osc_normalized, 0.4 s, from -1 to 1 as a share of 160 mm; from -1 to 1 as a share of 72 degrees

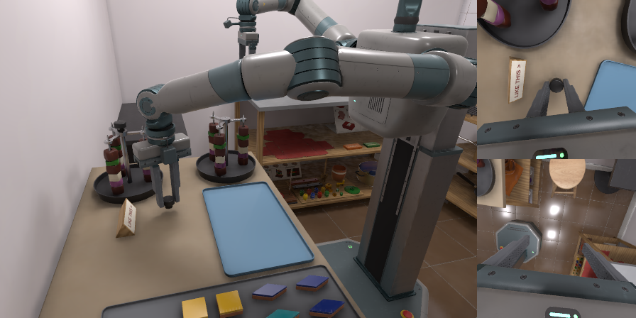R 409 -444 237, 0 0 -100, 0 -100 0, 128. L 780 132 42, 0 0 -100, -94 -35 0, 32. Base. Camera 775 837 496, -23 -87 -44, -97 25 1

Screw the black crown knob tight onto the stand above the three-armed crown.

[0.000, 0.000, 0.000, 0.000, 0.000, 0.000, -1.00, -0.219, -0.286, 0.369, -0.003, -0.004, 0.162, 0.59, 0.000, 0.000, 0.000]
